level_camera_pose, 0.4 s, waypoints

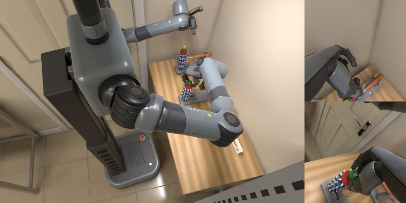R 186 915 627, 0 100 3, -71 -2 71, 32, tips 16 22 123, 26 71 125, 6 71 125, -13 40 64. L 228 830 921, 44 87 -22, -4 -23 -97, 17, tips 17 -23 108, 26 -69 109, 6 -44 75, -13 -40 66. Base. Camera 1129, -1 87 49, 100 2 0
R547729407500600503429498571032t500500500i500500500m500500500r500500500 L557707480544587478496477403017t500500500i500500500m500500500r500500500 B500500500

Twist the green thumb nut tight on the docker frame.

R546729407500600504401500489032i500499500r500500502 Li501500500
